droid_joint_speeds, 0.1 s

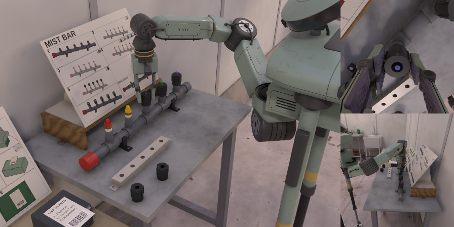R joints 50 115 -73 103 -61 100 -75, 663 62 128, 0 0 -100, -71 -70 0, 35. Torso joints 577. Base. Camera -69 1019 798, 47 -71 -53, -83 -55 0

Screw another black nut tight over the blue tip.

[0.00, 0.00, 0.00, 0.01, 0.00, 0.00, 1.94, 0.79, 0.003, 0.000, 0.000, 0.00]
